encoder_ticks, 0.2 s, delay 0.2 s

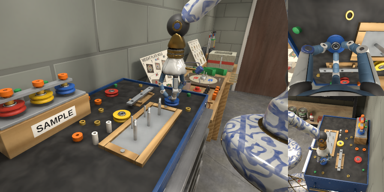R joints 35 18 39 121 -16 46 -47, 435 -4 33, 1 0 -100, 48 88 0, 30, tips 0 -23 146, 21 12 147, -19 11 147. Torso joints 573. Base. Camera 234 569 295, 45 -79 -41, -87 -50 1
2442,2255,2491,3423,1866,2567,1510,30,0,-23,146,21,12,147,-19,11,147,573,0,0,2048

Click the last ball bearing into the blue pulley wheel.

2449,2239,2495,3420,1883,2581,1509,33,0,-24,147,21,12,147,-21,13,147,573,0,0,2048
